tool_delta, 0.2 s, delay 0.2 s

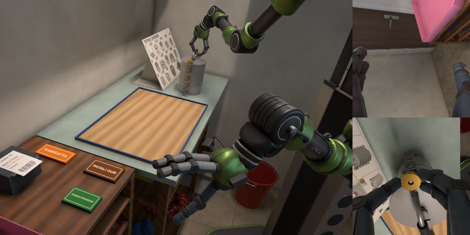R 186 455 1597, 1 100 -1, 87 -2 -49, 25, tips 0 -23 143, 12 17 146, -12 20 146. L 37 369 368, -87 34 -36, 31 94 13, 126, tips 0 75 145, 12 -74 147, -12 -74 147. Base. Camera 663, 6 49 87, 99 -12 0

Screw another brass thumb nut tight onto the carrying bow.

R500499499502501387498t500501500i500498499m500500500 L500500500 B500500500
